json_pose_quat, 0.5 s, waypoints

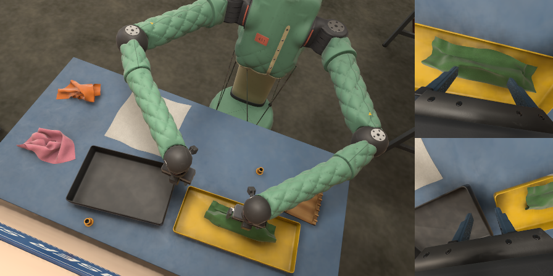R 922 -148 121, 0 1 -100, 4 100 1, 50. L 966 138 65, 0 0 -100, -4 100 0, 110. Base. Camera 1199 -26 1089, -45 -8 -89, -35 93 9
{"right": {"position": [0.922, -0.148, 0.121], "rotation": [0.001, -0.020, -1.000, -0.005], "gripper": 0.050}, "left": {"position": [0.966, 0.138, 0.065], "rotation": [0.002, -0.021, 1.000, 0.001], "gripper": 0.110}, "base": [0.000, 0.000, 0.000]}

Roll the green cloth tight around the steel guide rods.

{"right": {"position": [0.920, -0.152, 0.122], "rotation": [0.000, 0.005, -1.000, -0.001]}, "left": {"position": [0.965, 0.139, 0.050], "rotation": [0.003, -0.021, 1.000, -0.001]}}
